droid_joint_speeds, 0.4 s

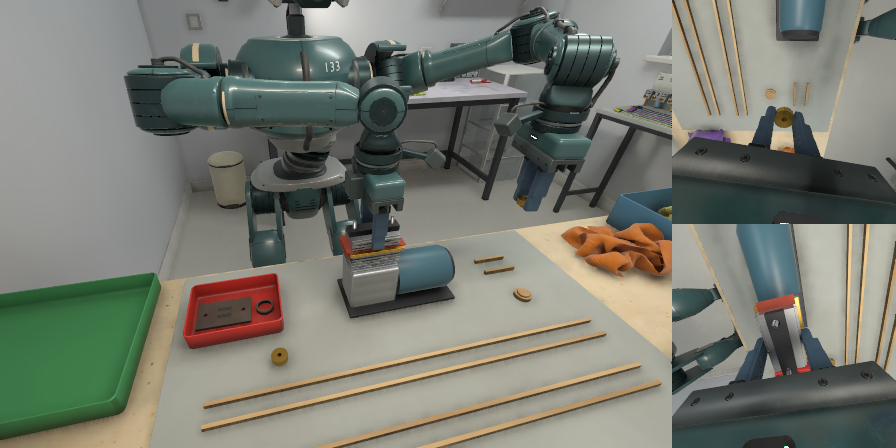R joints 99 4 -92 79 -80 89 -16, 453 56 963, -1 1 -100, 100 1 -1, 48. L joints 124 53 -121 93 109 -87 112, 481 318 1011, 0 1 -100, -98 21 0, 25. Torso joints 347. Base. Camera 869 -106 1279, -81 19 -56, 23 97 0

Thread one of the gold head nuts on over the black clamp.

[0.00, 0.00, 0.00, 0.01, 0.00, -0.01, 0.01, 0.69, 0.01, 0.00, 0.01, 0.01, 0.00, -0.01, 0.01, 0.87, 0.000, 0.000, 0.000, 0.000]
